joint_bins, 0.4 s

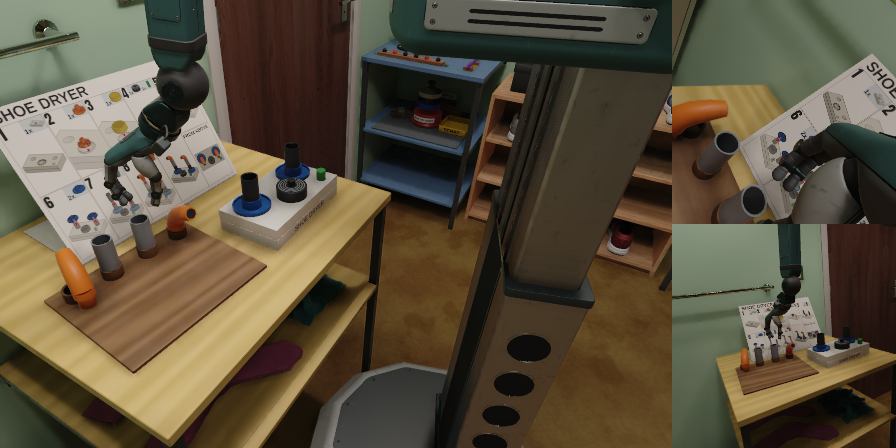R joints -3 75 100 -32 0, 575 38 129, 0 0 -100, 100 5 0, 40, tips 15 19 124, 24 74 125, 7 74 126. Torso joints 935. Base. Camera 104 637 577, 15 -79 -59, -98 -20 2

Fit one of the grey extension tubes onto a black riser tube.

126 134 118 133 128 107 128 128 128 128 128 128 128 128 128 128 128 128 128
